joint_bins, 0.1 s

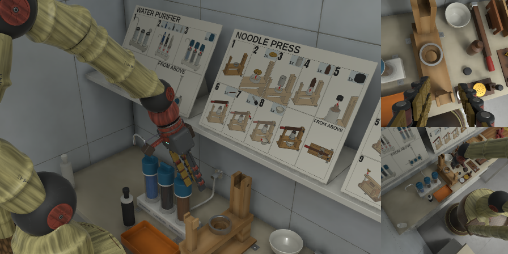R joints -10 -30 49 116 -24 32 33, 432 13 339, 29 -16 -94, -9 -99 14, 41. Torso joints 342. Camera -119 -680 992, 54 69 -48, 79 -61 -1

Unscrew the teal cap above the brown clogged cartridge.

120 127 133 123 132 127 169 79 128
